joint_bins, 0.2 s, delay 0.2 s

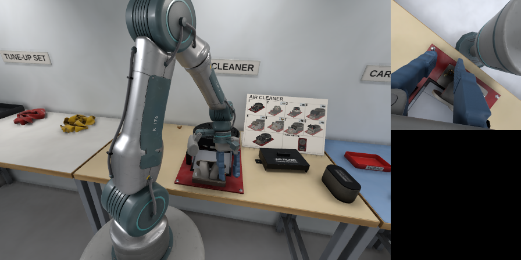R joints 56 11 129 -19 55 -36, 160 -312 69, -35 4 -94, 10 99 0, 40. Torso joints 108. Base. Camera -322 -41 536, 85 -27 -45, -29 -96 2

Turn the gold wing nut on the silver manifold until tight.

130 127 129 127 127 127 114 128 128 128 128
